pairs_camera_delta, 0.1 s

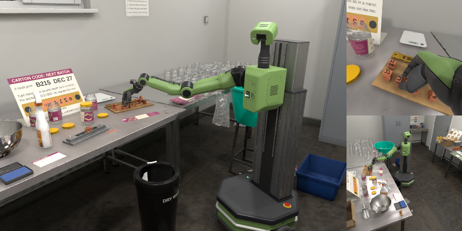R -324 -75 1944, -32 95 6, -62 -26 75, 4, tips 15 33 124, 16 60 126, 6 44 73, -10 40 65. Base. Camera 614, -1 -94 -33

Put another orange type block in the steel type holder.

position x=+0 y=-2 z=-1 grip=-4 thumb thumb_x=+1 thumb_y=+14 thumb_z=-5 index index_x=+2 index_y=-14 index_z=-5 middle middle_x=+0 middle_y=+0 middle_z=-3 ring ring_x=+0 ring_y=+0 ring_z=-3 | base forward=+0 left=+0 turn_left=+0.0
